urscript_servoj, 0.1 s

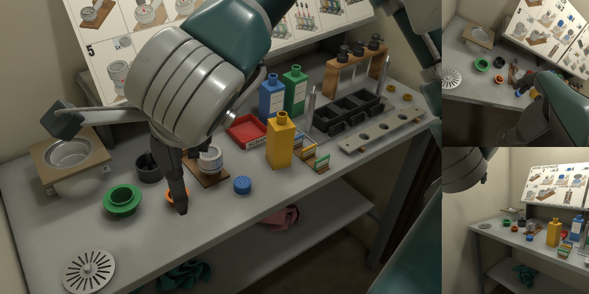R joints 133 10 -97 115 -76 100 -47, 378 60 321, -1 0 -100, 82 -57 -1, 81, tips 15 -1 124, 24 95 126, 6 95 125, -10 40 66, -22 39 60. Torso joints 707. Camera 84 276 680, 53 -54 -66, -73 -68 -3
servoj([2.3250, 0.1701, -1.6858, 2.0106, -1.3343, 1.7532, -0.8208])
rq_move(40)
set_thumb([0.015, -0.001, 0.124])
set_index([0.024, 0.095, 0.126])
set_middle([0.006, 0.095, 0.125])
set_ring([-0.010, 0.040, 0.066])
set_little([-0.022, 0.039, 0.060])
set_torso([0.707])

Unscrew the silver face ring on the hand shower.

servoj([2.3435, 0.1224, -1.8598, 1.9007, -1.1930, 1.7845, -0.5491])
rq_move(58)
set_thumb([0.015, 0.000, 0.124])
set_index([0.024, 0.094, 0.126])
set_middle([0.006, 0.094, 0.125])
set_ring([-0.010, 0.040, 0.065])
set_little([-0.022, 0.040, 0.060])
